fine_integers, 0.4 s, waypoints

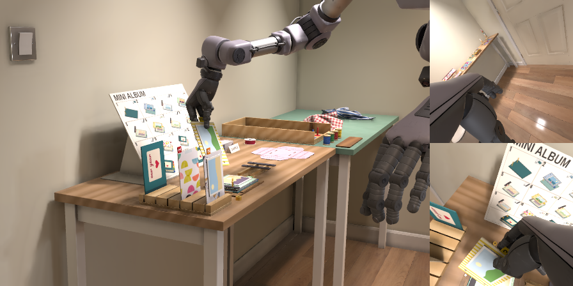R 379 -525 182, -3 47 -88, 39 -81 -45, 0, tips 15 40 124, 21 55 125, 5 55 125, -12 43 55, -28 40 51. L 593 424 239, 0 0 -100, -100 0 0, 96, tips 15 12 123, 26 -105 124, 5 -106 125, -16 -106 122, -40 -102 103. Base. Camera 1124 891 439, -47 -86 -19, -88 48 1
37886,-52459,18207,-25963,-5388,-944,41,1515,3957,12428,2113,5511,12543,500,5484,12479,-1176,4260,5536,-2772,4002,5055,59253,42419,23877,22197,-22206,11,9600,1504,1199,12308,2592,-10544,12443,500,-10620,12530,-1612,-10634,12168,-3972,-10202,10318,0,0,0

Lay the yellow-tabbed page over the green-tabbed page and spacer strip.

32473,-53087,15095,-22260,-566,-2529,55,1685,5305,11975,2060,4881,12298,500,5078,12278,-1165,4264,5528,-2741,3970,5073,59299,42487,23917,22214,-22215,0,9600,1500,1196,12309,2592,-10541,12444,500,-10617,12530,-1612,-10634,12168,-3972,-10201,10319,-3,-25,1
